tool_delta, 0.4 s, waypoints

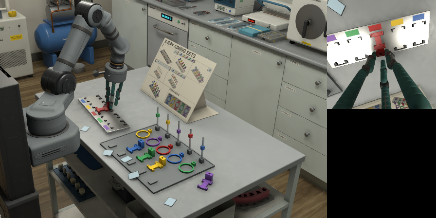R -223 903 1754, -15 99 8, -85 -17 49, 30. Base. Camera 951, 1 47 88, 100 -2 0

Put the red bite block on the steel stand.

R495498504507500502491 B500500500
